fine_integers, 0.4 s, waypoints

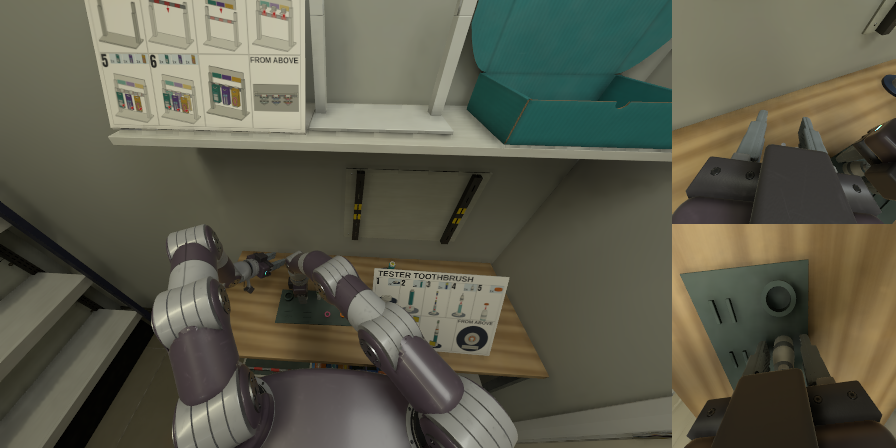R 466 161 887, -1 0 -100, 99 10 -1, 44. L 571 277 982, 72 -45 -53, -55 -84 -3, 45. Base. Camera 26 7 1736, 71 4 -70, 5 -100 0
46569,16138,88742,-21039,-23274,106,4350,57070,27727,98232,24295,-7449,13670,4514,0,0,0

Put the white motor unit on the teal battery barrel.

46573,16145,88551,-21084,-23324,90,4350,57041,27827,98263,24291,-7450,13671,4514,51,-30,6
